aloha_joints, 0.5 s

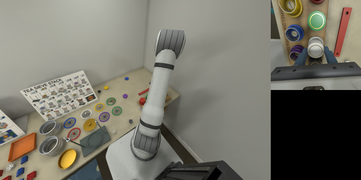R joints 50 32 115 0 33 31, 367 -366 81, 0 1 -100, 99 15 0, 49. Torso joints 485. Base. Head -33 48. Camera -11 108 735, 56 -36 -75, -54 -84 0
[0.875, 0.564, 2.000, 0.008, 0.583, 0.538, 0.45, 0.485, 0.000, 0.000, 0.000, -0.571, 0.843]

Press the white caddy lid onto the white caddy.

[0.875, 0.620, 2.002, 0.010, 0.525, 0.536, 0.35, 0.485, 0.000, 0.000, 0.000, -0.571, 0.843]
